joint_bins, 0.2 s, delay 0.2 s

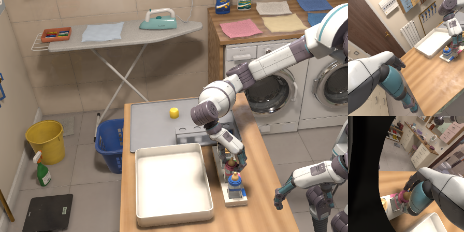R joints 58 34 -50 95 91 -94 -70, 590 -89 121, 0 -2 -100, -50 86 -2, 42, tips 21 28 153, 30 91 155, 6 90 154. L joints 58 72 -34 117 81 -73 8, 600 354 351, 1 0 -100, -87 50 0, 119, tips 21 14 152, 30 -130 154, 6 -130 154. Torso joints 556. Base. Camera 1193 942 1268, -27 -75 -60, -92 38 -6

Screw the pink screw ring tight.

114 137 134 152 86 153 208 58 128 128 128 128 128 128 128 128 128 128 128 128 128 128 128 128 255 128 128 128 128 128 128 128 128 128 128 128 128 128
